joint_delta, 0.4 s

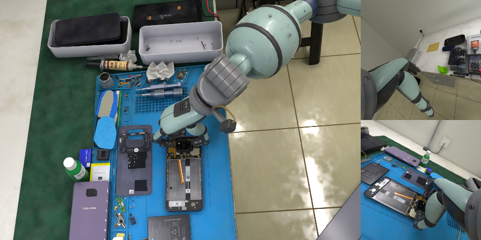R joints -25 62 33 110 45 -76 55, 421 -587 11, 7 14 -99, 67 -74 -5, 24, tips 16 20 107, 16 74 108, 6 45 63, -10 43 56. L joints 95 9 -66 79 55 -99 59, 626 -14 275, 0 0 -100, -100 0 0, 96, tips 15 12 123, 21 -106 124, 4 -106 125, -13 -107 122. Torso joints 259. Camera 644 -278 852, -28 -38 -88, -68 73 -10

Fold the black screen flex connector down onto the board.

R538563447529485445549499t500500500i500500500m500498511r500497509 L500500500500500500500500
